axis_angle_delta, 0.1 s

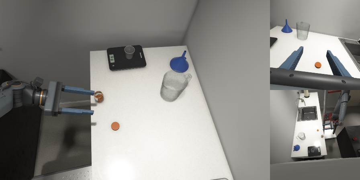R 396 -349 185, -15 -93 -33, -99 14 6, 80. Camera 57 -417 868, 46 -16 -87, -22 -97 6

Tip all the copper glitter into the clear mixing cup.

position: 4.0 1.9 -2.9; rotation: 0.42 -0.18 0.89 5.6
